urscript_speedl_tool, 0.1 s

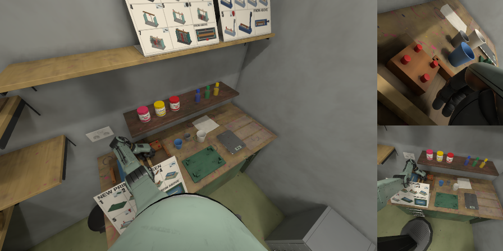R -314 860 479, 7 98 -17, 86 3 52, 40, tips 20 27 149, 31 86 150, 8 86 150, -13 49 80. Base. Head -2 47. Camera 918, 0 73 68, 100 0 0

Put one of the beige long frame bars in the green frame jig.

speedl(in_tool([0.011, -0.002, 0.027, 0.00, 0.00, 0.00]), a=5)
rq_move(186)
set_thumb([0.001, -0.083, 0.020])
set_index([0.010, 0.024, 0.010])
set_middle([0.000, 0.024, 0.010])
set_ring([0.000, -0.010, 0.030])
set_base([0.000, 0.000, 0.00])
set_head([0.00, 0.00])
